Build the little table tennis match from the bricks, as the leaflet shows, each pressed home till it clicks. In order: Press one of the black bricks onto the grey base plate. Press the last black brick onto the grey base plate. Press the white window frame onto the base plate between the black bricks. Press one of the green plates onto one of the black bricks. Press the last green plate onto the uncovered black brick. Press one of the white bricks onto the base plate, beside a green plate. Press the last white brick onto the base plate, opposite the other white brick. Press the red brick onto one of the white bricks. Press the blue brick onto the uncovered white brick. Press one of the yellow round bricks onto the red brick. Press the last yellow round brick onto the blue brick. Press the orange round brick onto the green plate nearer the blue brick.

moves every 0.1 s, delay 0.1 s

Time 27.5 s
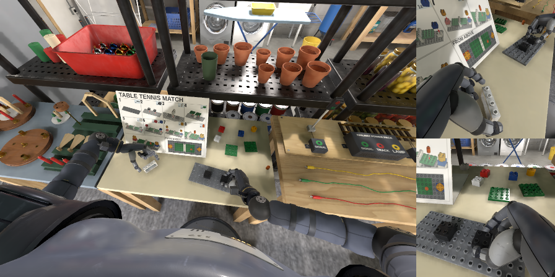C556 R519671308443579522529495596016t518524624i516564625m507546563r490542556l478542551e611611246 L428666324545573448424500435052t515499624i515407625m506457574r490460566l479461559e391613260

R499499501494501501500t500499500i500501500 L502503499t500494500i500505500
R500498500t501498500i501502500 Lt500495500i500505500
R500497500t501497500i500503500 Lt500495500i500505500
R500497500500500500500t500494500i500509500m500499503r500499502l500499501 Lt500495500i500505500
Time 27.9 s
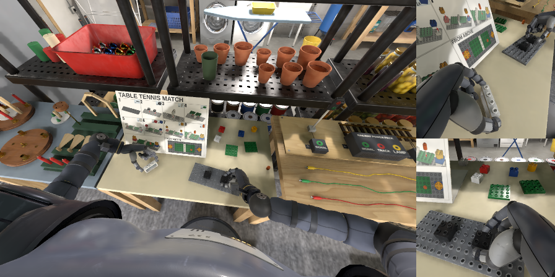C556 R519670307442580517530501595020t517521624i516567626m507546563r490542556l478542551e611610247 L429667323545573448424500435041t515492624i515414625m506457574r490460566l479461559e391613259

R501492501t499487500i500517500m500498507r500497503l501497503 Lt500495500i500506500
R505483501500499500500t499481500i500522500m500498507r500498506l501498505 Lt501481498i502519498m500500498r500499498l500500498
R508477508500498500500t499485500i500518500m500499507r500499504 Lt502469495i503531495m500500497r500500497
R509479519500498500500t499491500r500500503l500500502e510482514 L500500500t503465493i504534493m500500497r500500497l501500497
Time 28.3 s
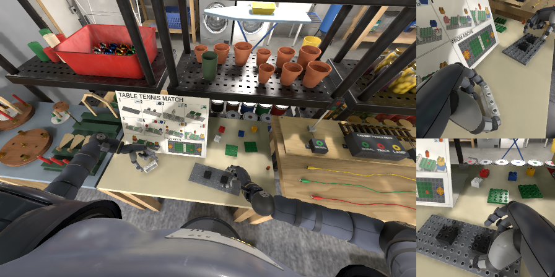C556 R520665308442580517529501596045t516505625i515587626m507543570r490540561l479539555e613608247 L429667323545573448424500435038t515490624i515417625m506457573r490460565l479461558e391613259

R511486532500497501500t499497500m499500503r500500502l500500503e508481519 L503494500t503463492i504535492m500500497r500500497
R515496542500496501500r500500502e505482521 L508485499500498500500m500500497r500500497l501500498
R521501548501496501500r500500502l500500503e504482521 L520481496500495500500m500500497r500500497l500500498
R524502549501496501500m500501501r500500502e503481521 L536483492500493500500m500500497r500500497l500500498
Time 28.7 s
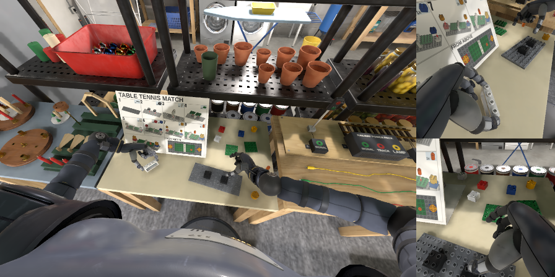C556 R526661322441579514524501597054t515499624i515593626m506543573r490540563l478539558e617600254 L432663323546573449425500433037t514489624i517417626m506457569r490460561l479460555e390613257

R525502547501496501500r500500502e500482521 L547490489500491500500
R523504544501497501500e497484522 L551497489500489500500t505464492m500500497r500499497l500499498
R517508536500498500500l501500500e494490520 L552499489500489499500
R508513525500498500500 L551497489500489499500
